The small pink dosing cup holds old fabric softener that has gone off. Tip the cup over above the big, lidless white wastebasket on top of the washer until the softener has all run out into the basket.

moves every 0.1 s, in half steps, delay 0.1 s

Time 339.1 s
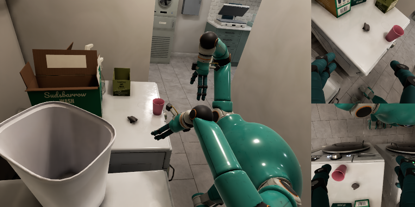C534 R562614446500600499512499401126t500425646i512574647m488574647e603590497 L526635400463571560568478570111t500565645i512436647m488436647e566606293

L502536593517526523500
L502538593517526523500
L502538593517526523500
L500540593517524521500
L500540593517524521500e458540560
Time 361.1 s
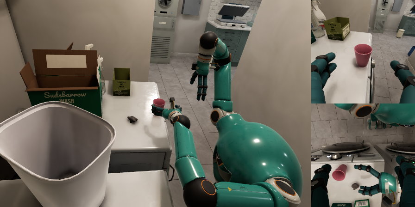C534 R562614446500600499512499401126t500425646i512574647m488574647e603590497 L528645446479534592597500523112t500565645i512436647m488437647e546626318

hold
hold
hold
hold
hold
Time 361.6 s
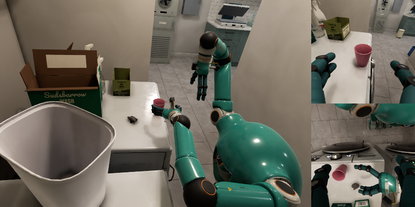C534 R562614446500600499512499401126t500425646i512574647m488574647e603590497 L528645446479534592597500523112t500565645i512436647m488437647e546626318

done
